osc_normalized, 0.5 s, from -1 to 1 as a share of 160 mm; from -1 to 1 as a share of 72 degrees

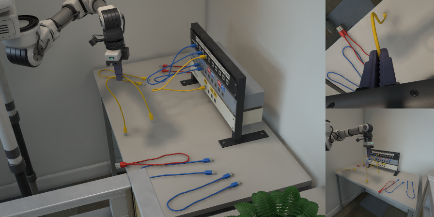R 542 -111 296, 3 -2 -100, 45 89 -1, 3. Base. Camera 298 -1448 1111, 23 78 -58, 95 -31 -4

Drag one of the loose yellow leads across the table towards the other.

[0.027, 0.566, -0.442, -0.001, 0.001, -0.015, 0.99, 0.000, 0.000, 0.000]
